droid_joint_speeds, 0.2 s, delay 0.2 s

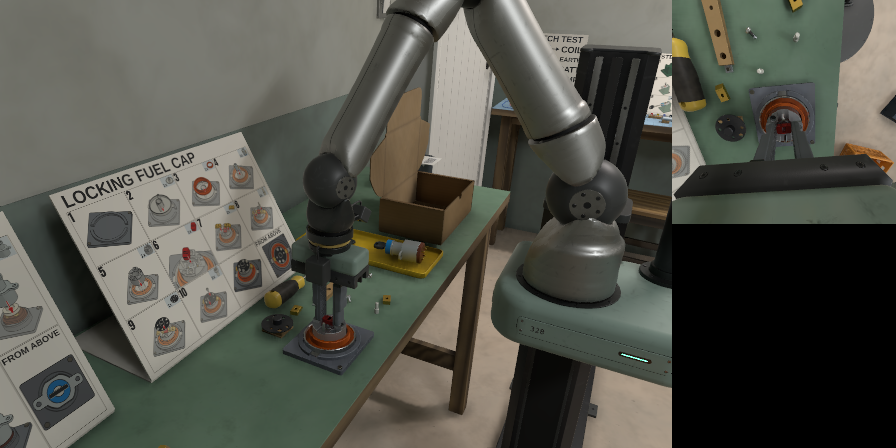R joints 82 29 37 125 -30 35 -23, 301 -316 858, 0 0 -100, 0 100 0, 21. Torso joints 487. Base. Camera 915 37 1327, -80 -44 -40, -49 87 1

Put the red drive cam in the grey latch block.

[-0.01, 0.01, -0.01, 0.00, -0.01, -0.01, 0.01, 0.67, 0.000, 0.000, 0.000, 0.00]
